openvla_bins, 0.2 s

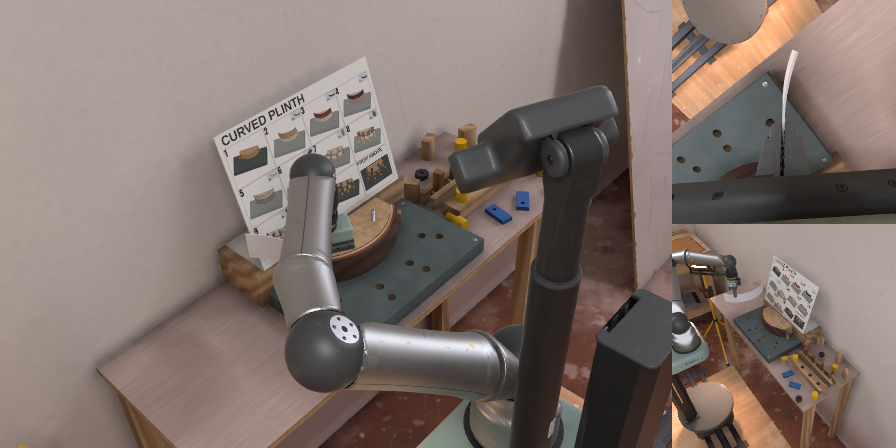R -21 97 1331, 7 77 63, -97 21 -14, 1. Base. Camera 1958, -7 -78 -63

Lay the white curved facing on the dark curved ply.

138 124 128 133 174 166 0 128 128 128
